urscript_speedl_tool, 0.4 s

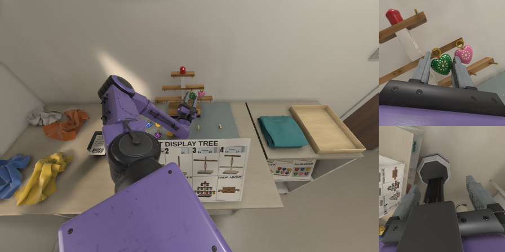R 377 319 -44, 0 100 0, 54 0 -84, 94. L 13 527 625, 24 -29 93, 81 58 -3, 41. Base. Head 57 52. Camera 710, 0 78 62, 100 0 0

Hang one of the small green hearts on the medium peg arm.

speedl(in_tool([0.000, 0.000, 0.000, 0.00, 0.00, 0.00]), a=5) # right
rq_move(0) # right
speedl(in_tool([-0.021, 0.004, 0.028, 0.00, 0.00, 0.00]), a=5) # left
rq_move(153) # left
set_base([0.000, 0.000, 0.000])
set_head([0.00, 0.00])
